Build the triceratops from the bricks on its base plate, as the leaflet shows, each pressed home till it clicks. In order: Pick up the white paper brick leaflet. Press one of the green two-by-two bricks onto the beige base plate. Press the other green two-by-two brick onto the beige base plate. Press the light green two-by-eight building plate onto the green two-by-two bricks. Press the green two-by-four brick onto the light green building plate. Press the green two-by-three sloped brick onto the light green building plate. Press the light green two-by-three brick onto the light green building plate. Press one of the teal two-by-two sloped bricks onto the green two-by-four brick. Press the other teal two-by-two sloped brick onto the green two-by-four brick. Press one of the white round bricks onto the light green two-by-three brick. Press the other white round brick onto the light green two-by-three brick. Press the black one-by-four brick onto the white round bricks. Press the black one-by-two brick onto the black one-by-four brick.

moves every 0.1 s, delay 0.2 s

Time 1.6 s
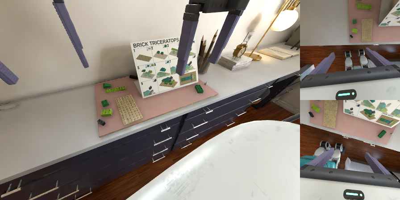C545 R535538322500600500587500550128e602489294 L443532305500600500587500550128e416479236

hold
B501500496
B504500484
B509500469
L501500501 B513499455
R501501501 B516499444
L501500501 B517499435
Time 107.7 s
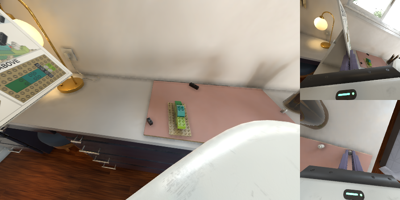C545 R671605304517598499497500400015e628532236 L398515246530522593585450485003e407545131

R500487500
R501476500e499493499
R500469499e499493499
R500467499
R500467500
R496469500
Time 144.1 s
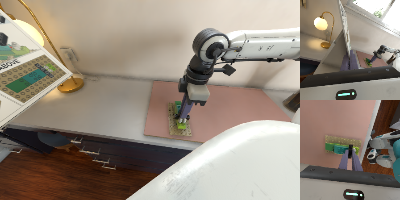C545 R534588316500600500490500401015e609520309 L397515246530522593585450485003e407545132

R500504500
R500501500500500500510
hold
R500500500
hold
hold
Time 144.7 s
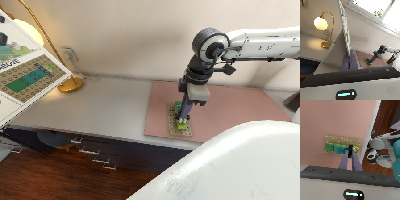C545 R534588316501600501490501401015e608519308 L398515246530522593585450485003e407545131

hold
R500498500
R500488500
R500477498500500500519
R503470490
R506467482
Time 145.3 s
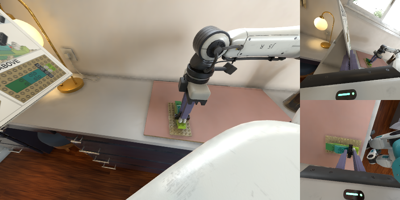C545 R534586316500600501490501401025e608519308 L398515246530522593585450485003e407545131

R509466475e505497493
R509468473
R508475478
R506483484
R503492491
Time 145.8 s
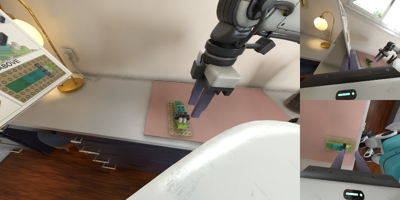C545 R537568306500600501490501401044e611516304 L398515246530522593585450485003e407545131

R501498497
R500500500499500500500
hold
hold
B500500495
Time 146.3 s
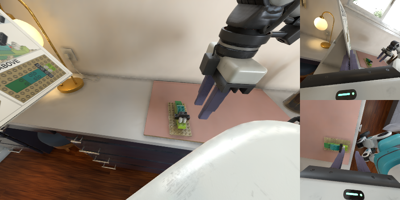C545 R538563301500600501490501401044e611514303 L397515246530522593585450485003e407545131

B500500486
B500500476
R501500500 B500500467
B500500458
L501499501 B500500450
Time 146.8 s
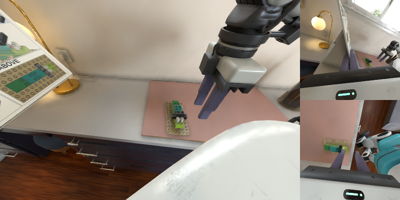C545 R538563301500600500490500401044e611514303 L397515246530522593585450485003e407545131

B500500443
R501500500 B500500437
B500500432
L500498500 B500500427
B500500423
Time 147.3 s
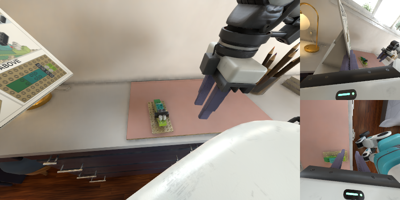C545 R539563301500600500490500401044e611515303 L398515246530522593585450485003e407545131

B500500421
B500500421
L500499500 B500500422
B500500423
B500500425
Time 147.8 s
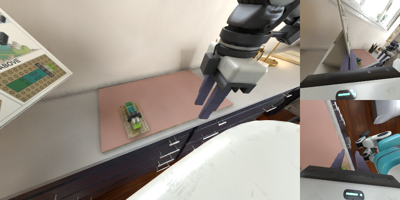C545 R539563301500600500490500401044e611515303 L398515246530522593585450485003e407545132

B500500429
B500500435
B500500441
B500500448
B500500456
